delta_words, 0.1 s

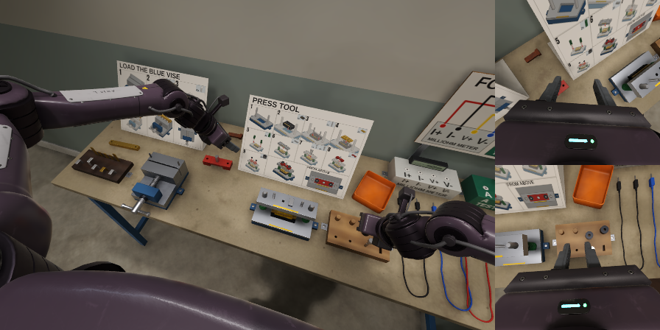R 341 609 254, 15 87 47, 95 0 -32, 27. L -58 575 535, 46 84 28, 52 -1 -86, 63. Base. Camera 1617, 0 80 61, 100 0 0

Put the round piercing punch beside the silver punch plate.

R right 29 down 29 near 12 tipaway 0 L right 1 tipaway 0 B500500500
